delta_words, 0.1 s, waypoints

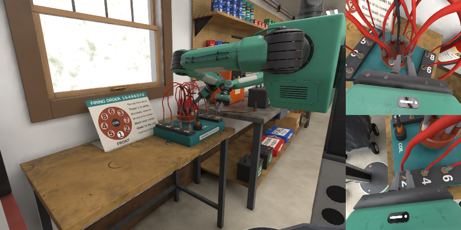R 290 309 1247, -47 72 -52, -75 -1 66, 14. L 138 246 1223, -64 70 33, 45 0 89, 14. Base. Camera 446, -1 26 97, 100 3 0

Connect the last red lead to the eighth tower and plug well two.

R left 1 down 6 away 1 close 14 L right 1 down 7 away 1 tipaway 0 close 14 B500499500
